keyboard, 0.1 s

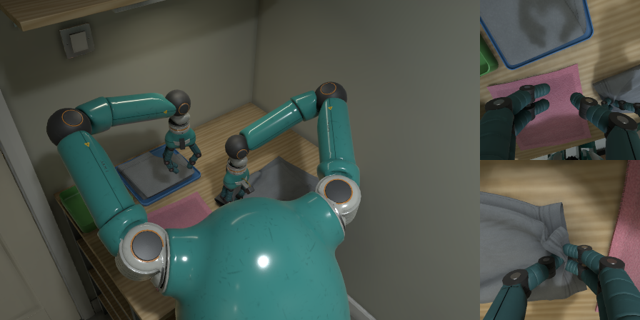R 27 985 877, 1 100 0, -79 1 -61, 0, tips 0 -3 145, 12 11 146, -12 12 146. L -143 861 909, 0 100 0, 96 0 27, 26, tips 0 22 145, 12 -21 146, -12 -21 146. Base. Camera 1820, 3 67 74, 100 -4 0

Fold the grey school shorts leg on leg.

R> d1 s1 L> x1
